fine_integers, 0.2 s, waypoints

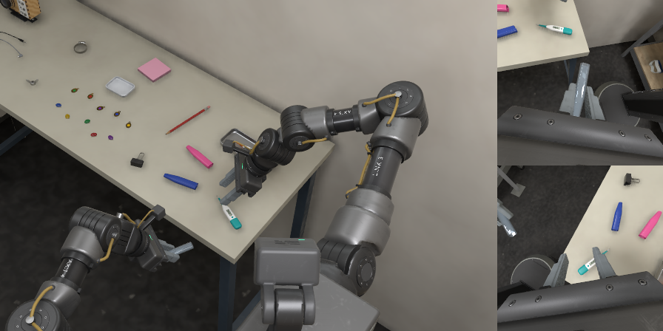R 461 -416 934, 43 34 -83, 63 -78 0, 46. L 460 -203 916, -26 -54 -80, -90 43 0, 18. Camera -122 399 2280, 34 -53 -78, -81 -59 5
46135,-41596,93415,-26758,-9518,-8077,4636,45997,-20284,91593,13585,-21635,4553,1796

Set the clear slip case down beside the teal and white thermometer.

45061,-35319,94342,-25443,-11616,-7680,4636,46012,-20275,91584,13584,-21630,4557,0
